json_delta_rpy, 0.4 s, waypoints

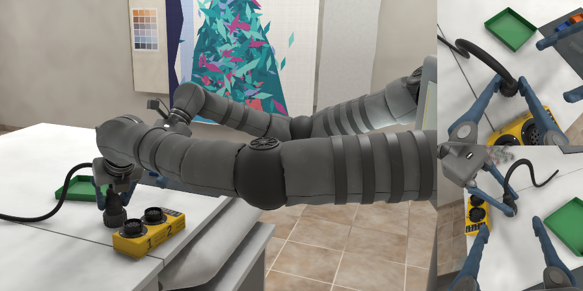R 725 -135 89, 35 67 -66, 89 -46 0, 105. L 776 -51 59, 36 -52 -78, -83 -56 -1, 37. Camera 379 835 487, 15 -94 -30, -99 -16 -1

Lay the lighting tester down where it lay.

{"right": {"position": {"x": 4.9, "y": -0.6, "z": -0.1}, "rotation": {"roll": 0.2, "pitch": -0.3, "yaw": -0.4}}, "left": {"position": {"x": 0.1, "y": 0.1, "z": -3.4}, "rotation": {"roll": -0.1, "pitch": 0.5, "yaw": 0.0}, "grip": 0.60}}
